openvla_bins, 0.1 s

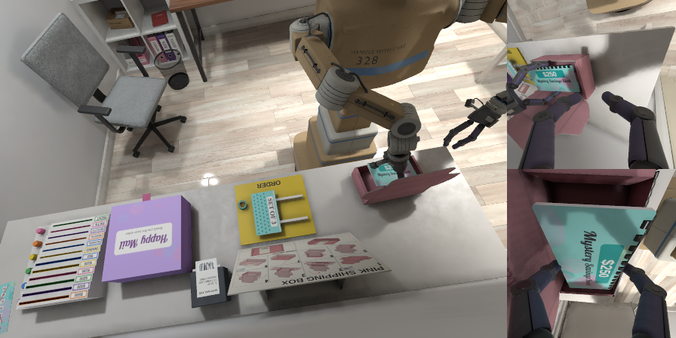R 516 12 913, 36 41 84, -17 -86 49, 91, tips 0 -54 146, 0 54 147. L 698 -88 867, -35 67 65, 93 15 35, 31, tips 0 24 146, 0 -23 146. Base. Camera 1767, -12 -44 -89

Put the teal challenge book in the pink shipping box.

129 132 133 128 124 130 155 128 128 128 128 128 128 128 128 128 128 128 128 63 128 128 128 128 128 128 128 128 128
